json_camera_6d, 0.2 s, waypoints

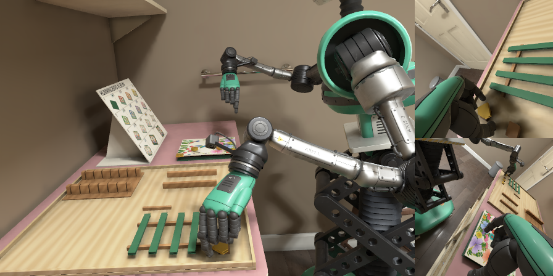R 111 -120 1374, 8 96 27, -4 27 -96, 53, tips 15 0 124, 15 93 125, 6 43 74, -10 40 66, -21 39 59. L 23 199 655, 3 97 23, 65 -19 73, 27, tips 15 -18 124, 15 -76 125, 7 -44 75, -10 -41 66, -22 -39 60. Base. Camera 385, -7 -96 -26
{"right": {"position": [0.111, -0.120, 1.374], "rotation": [0.996, -0.063, -0.060, -0.041, 0.270, -0.962], "gripper": 0.053, "thumb": [0.015, 0.000, 0.124], "index": [0.015, 0.093, 0.125], "middle": [0.006, 0.043, 0.074], "ring": [-0.010, 0.040, 0.066], "little": [-0.021, 0.039, 0.059]}, "left": {"position": [0.023, 0.199, 0.655], "rotation": [-0.756, -0.127, 0.642, 0.654, -0.191, 0.732], "gripper": 0.027, "thumb": [0.015, -0.018, 0.124], "index": [0.015, -0.076, 0.125], "middle": [0.007, -0.044, 0.075], "ring": [-0.010, -0.041, 0.066], "little": [-0.022, -0.039, 0.060]}, "base": [0.000, 0.000, 0.000]}

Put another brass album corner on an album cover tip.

{"right": {"position": [0.111, -0.120, 1.374], "rotation": [0.996, -0.063, -0.060, -0.041, 0.270, -0.962], "gripper": 0.053, "thumb": [0.015, 0.000, 0.124], "index": [0.015, 0.093, 0.125], "middle": [0.006, 0.043, 0.075], "ring": [-0.010, 0.040, 0.066], "little": [-0.021, 0.039, 0.059]}, "left": {"position": [0.023, 0.198, 0.655], "rotation": [-0.756, -0.127, 0.642, 0.654, -0.190, 0.732], "gripper": 0.027, "thumb": [0.015, -0.018, 0.125], "index": [0.015, -0.076, 0.125], "middle": [0.007, -0.044, 0.075], "ring": [-0.010, -0.041, 0.067], "little": [-0.021, -0.039, 0.059]}, "base": [0.000, 0.000, 0.000]}
